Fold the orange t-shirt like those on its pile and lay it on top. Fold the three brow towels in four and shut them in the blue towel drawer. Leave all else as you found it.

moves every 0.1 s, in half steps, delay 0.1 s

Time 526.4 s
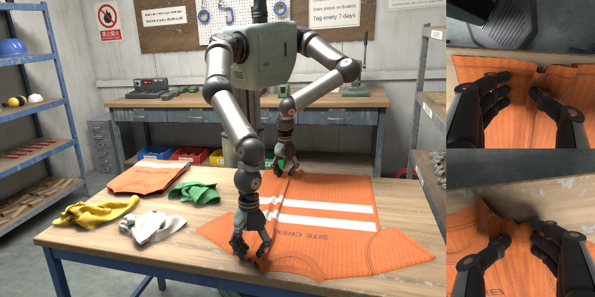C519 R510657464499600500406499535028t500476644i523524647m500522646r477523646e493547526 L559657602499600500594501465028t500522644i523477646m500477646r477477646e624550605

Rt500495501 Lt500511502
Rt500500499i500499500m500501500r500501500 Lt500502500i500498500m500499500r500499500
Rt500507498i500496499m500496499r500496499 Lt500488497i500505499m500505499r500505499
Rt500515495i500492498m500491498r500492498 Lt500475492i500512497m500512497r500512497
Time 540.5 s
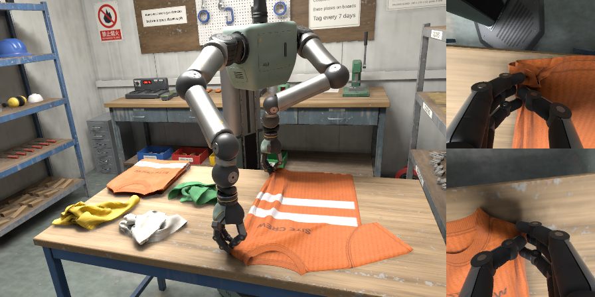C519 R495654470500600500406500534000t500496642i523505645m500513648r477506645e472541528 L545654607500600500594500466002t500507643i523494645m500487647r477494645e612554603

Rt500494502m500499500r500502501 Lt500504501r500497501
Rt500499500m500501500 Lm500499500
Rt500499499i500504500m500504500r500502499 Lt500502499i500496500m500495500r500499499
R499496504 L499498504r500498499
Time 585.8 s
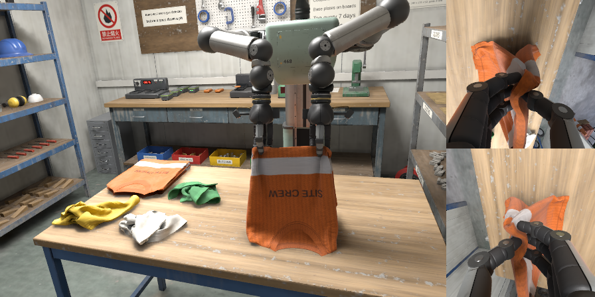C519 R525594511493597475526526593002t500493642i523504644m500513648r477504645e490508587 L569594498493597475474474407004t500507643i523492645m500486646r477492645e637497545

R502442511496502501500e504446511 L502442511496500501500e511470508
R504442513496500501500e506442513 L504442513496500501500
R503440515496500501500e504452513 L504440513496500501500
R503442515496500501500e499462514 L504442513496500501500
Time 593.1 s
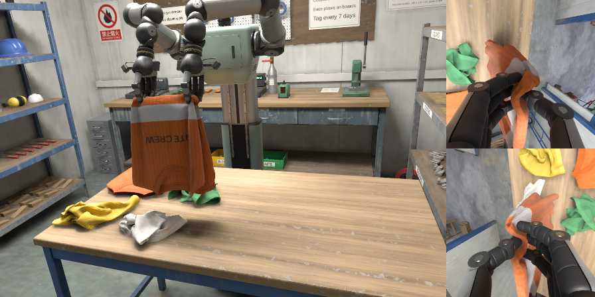C519 R423552544486591460529542586002t500494642i523503644m500513648r477504644e410479641 L467553530486591460471458414004t500508643i523493645m500486646r477492645e544480595

B488433497
B489436497
B490438498
B490442498
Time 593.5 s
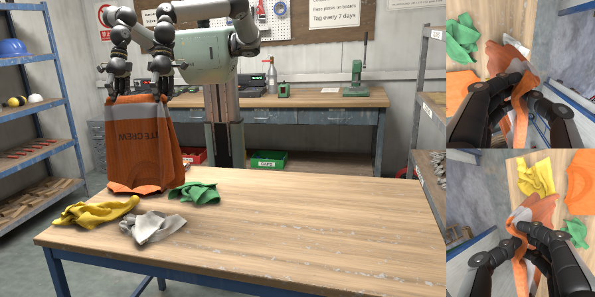C519 R396552559486591460530542585002t500494642i523503644m500513648r477504644e384479656 L439552544486591460470458414004t500508643i523493645m500486646r477492645e517480609

B491447498
B492451498
B493456498
B493462498
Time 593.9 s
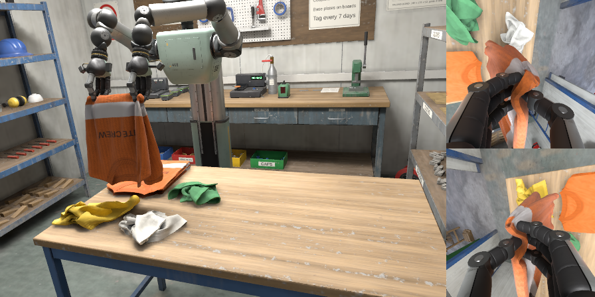C519 R374552571486591460530542585002t500494642i523503644m500513648r477504644e362479668 L418553555486591460470458415004t500508643i523493645m500486646r477492645e495480620

B494468499
B496474499
B497480499
B498486499
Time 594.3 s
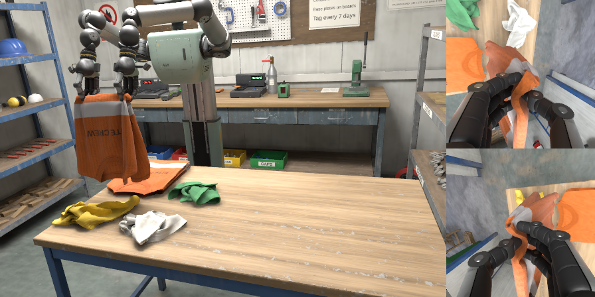C519 R362552578486591460531542585002t500494642i523503644m500513648r477504644e349479676 L405552562486591460469458415004t500508643i523493645m500486646r477492645e482480627

B499493500
hold
hold
hold
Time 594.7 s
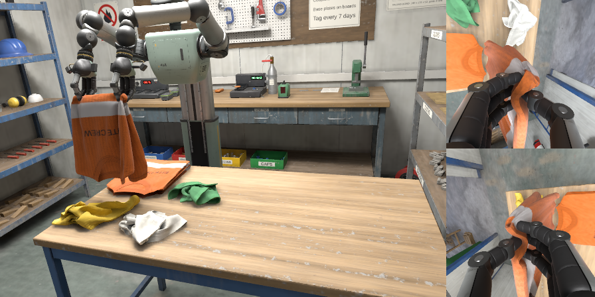C519 R359552579486591460531542585002t500494642i523503644m500513648r477504644e346479678 L403553563486591460469458415004t500508643i523493645m500486646r477492645e478480629

hold
hold
hold
hold
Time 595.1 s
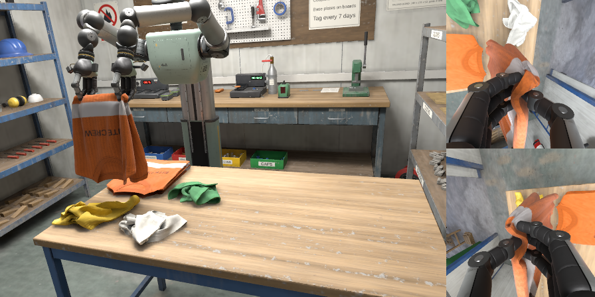C519 R360552579486591460531542585002t500494642i523503644m500513648r477504644e346479678 L404553563486591460469458415004t500508643i523493645m500486646r477492645e478480629

hold
hold
hold
hold
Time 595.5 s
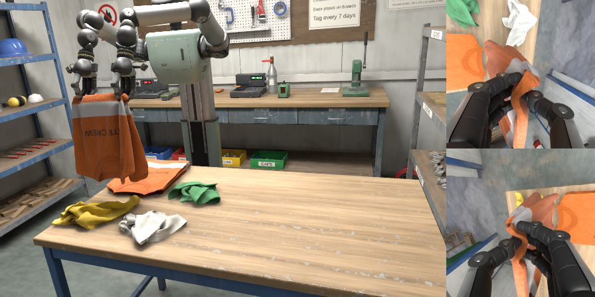C519 R360552579486591460531542585002t500494642i523503644m500513648r477504644e345479678 L404553563486591460469458415004t500508643i523493645m500486646r477492645e478480629

hold
hold
hold
hold
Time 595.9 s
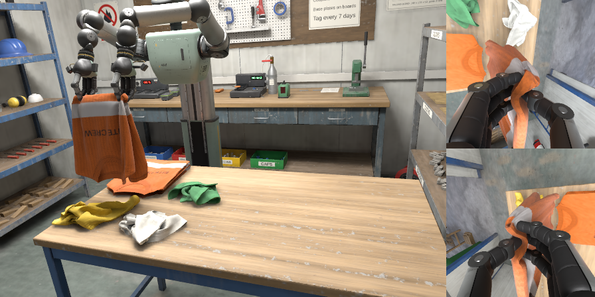C519 R360552579486591460531542585002t500494642i523503644m500513648r477504644e345479678 L403553563486591460469458415004t500508643i523493645m500486646r477492645e478480629

hold
hold
hold
hold
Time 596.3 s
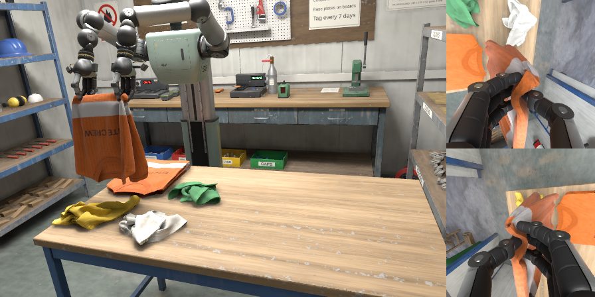C519 R360552579486591460531542585002t500494642i523503644m500513648r477504644e345479678 L404553563486591460469458415004t500508643i523493645m500486646r477492645e478480629

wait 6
R504506503 L504506503
R504514501 L506514503
R506520499500498500500 L508520501500498500500
R506524499 L510524500
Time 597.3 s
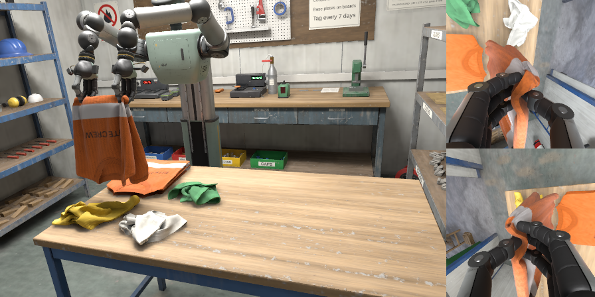C519 R360555579486591460531542585002t500494642i523503644m500513648r477504644e345480677 L404555563486591460470458415004t500508643i523493645m500486646r477492645e479480629

R508528499 L510528500
R508532499 L510530502
R510532500500498500500 L510532502
R510534500 L510534502500498500500
